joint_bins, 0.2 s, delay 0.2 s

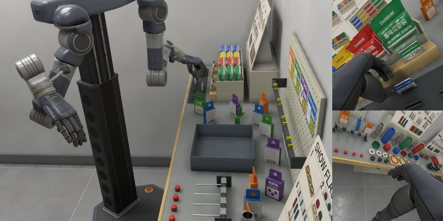R joints 104 37 -41 120 62 -109 -22, 290 -446 1108, 0 -1 -100, 100 0 0, 96, tips 15 -12 123, 21 106 124, 4 106 125, -13 107 122, -28 104 102. L joints 84 -3 37 95 56 -89 -86, 85 516 887, 25 16 -96, -79 -53 -29, 15, tips 15 -31 124, 24 -62 125, 7 -62 125, -10 -40 66, -21 -39 59. Torso joints 696. Base. Camera 1200 -979 1708, -60 64 -48, 76 64 -9

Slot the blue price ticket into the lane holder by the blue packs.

128 128 128 128 128 128 128 255 128 128 128 128 128 128 128 128 128 128 128 128 128 128 128 125 122 124 123 132 140 124 41 128 128 128 128 128 128 128 128 128 128 128 128 128 128 128 128 128 128 128
